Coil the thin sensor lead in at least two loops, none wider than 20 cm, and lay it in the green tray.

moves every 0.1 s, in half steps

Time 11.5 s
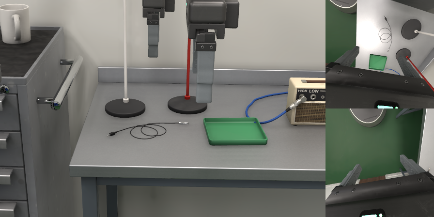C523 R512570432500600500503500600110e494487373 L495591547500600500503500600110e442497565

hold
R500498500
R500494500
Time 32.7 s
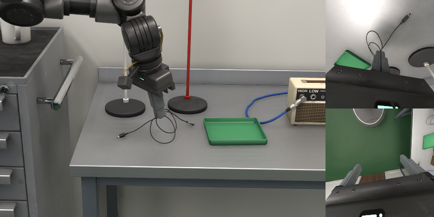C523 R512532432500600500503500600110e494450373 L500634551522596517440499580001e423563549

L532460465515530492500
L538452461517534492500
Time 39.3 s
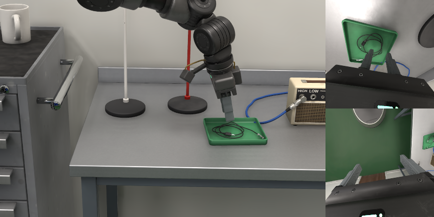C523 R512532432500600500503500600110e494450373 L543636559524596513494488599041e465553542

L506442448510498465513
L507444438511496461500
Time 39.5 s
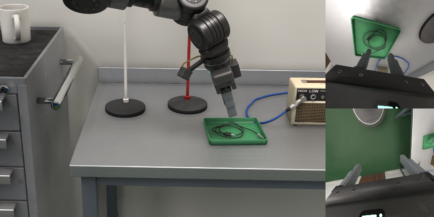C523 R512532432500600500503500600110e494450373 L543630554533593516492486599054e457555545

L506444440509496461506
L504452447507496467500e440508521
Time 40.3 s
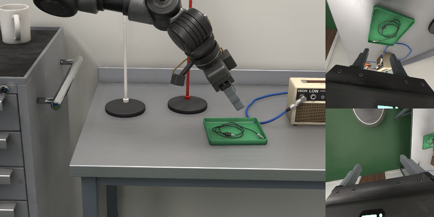C523 R512532432500600500503500600110e494450373 L544620544554581523485483597060e444558549

L500500500
hold
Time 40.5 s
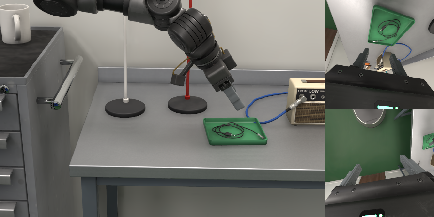C523 R512532432500600500503500600110e494450373 L544620544554581523485483597060e444558549

hold
hold
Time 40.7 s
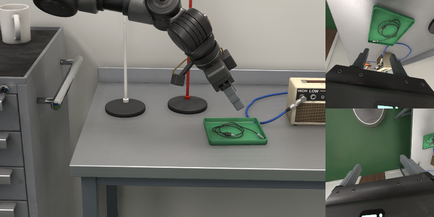C523 R512532432500600500503500600110e494450373 L544620544554581523485483597060e444558549

hold
hold
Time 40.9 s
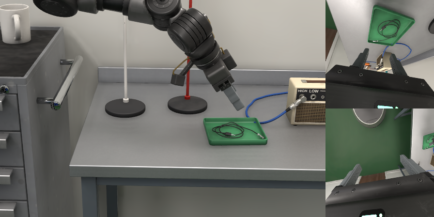C523 R512532432500600500503500600110e494450373 L544620544554581522485483597060e444558549

done
